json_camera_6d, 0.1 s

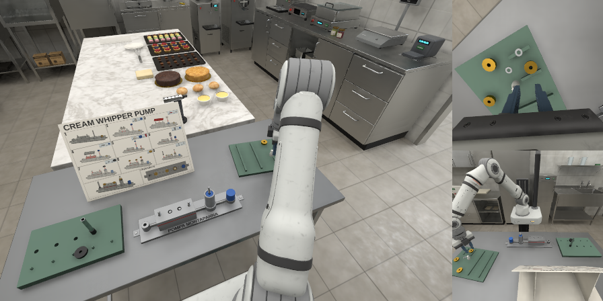R 212 -3 938, 0 73 68, -19 67 -72, 28. Base. Camera 715, 0 -73 -68
{"arm": {"position": [0.212, -0.003, 0.938], "rotation": [0.982, 0.129, -0.138, -0.189, 0.670, -0.718], "gripper": 0.028}, "base": [0.000, 0.000, 0.000]}

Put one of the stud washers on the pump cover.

{"arm": {"position": [0.222, -0.008, 0.946], "rotation": [1.000, 0.010, -0.011, -0.015, 0.682, -0.731], "gripper": 0.028}, "base": [0.000, 0.000, 0.000]}
